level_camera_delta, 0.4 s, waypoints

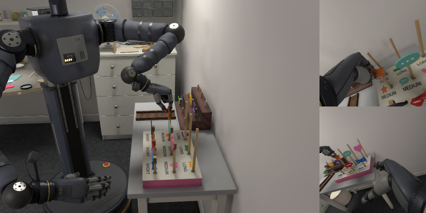R -231 593 642, 30 46 84, 95 -8 -29, 96, tips 15 -12 123, 21 106 124, 4 106 125, -13 107 122, -28 104 102. L 30 520 977, 30 95 -5, -95 29 -10, 0, tips 15 -40 125, 16 -55 126, 7 -45 63, -10 -43 56, -22 -42 51. Base. Camera 719, 0 46 89, 100 1 0

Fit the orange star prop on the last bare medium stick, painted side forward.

R500500500499501501500 L502514502501499501500t501491497i502510496m500501500r500500500l500500500 B501500500
